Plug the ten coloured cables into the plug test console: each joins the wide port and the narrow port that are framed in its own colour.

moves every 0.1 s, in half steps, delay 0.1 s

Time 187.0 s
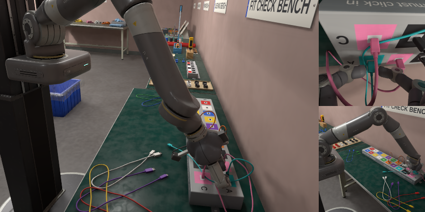C523 R558612393558581510505485599022t500477658i530627654m500522660r470622659e467483429

R512498499498506506500
Ri500497503
hold
hold
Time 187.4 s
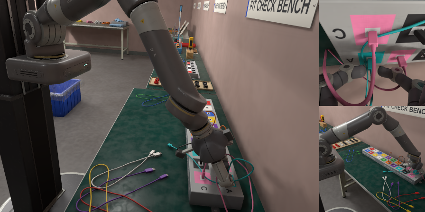C523 R560612393555583507508486599021t500477658i530625657m500522660r470622659e469483433

Rt500505500m500495500r500503498
hold
Rm500495500
Rt500504500m500495500
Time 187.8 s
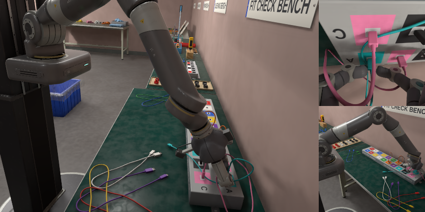C523 R559612393556583507508486599014t500480658i530625657m500518660r470624658e469483433

Rt500498500m500495500
Rt500505497i500498502m500489495r500497503
Rt500512493i500495505m500480488r500493506
Rt500518490i500491508m500474482
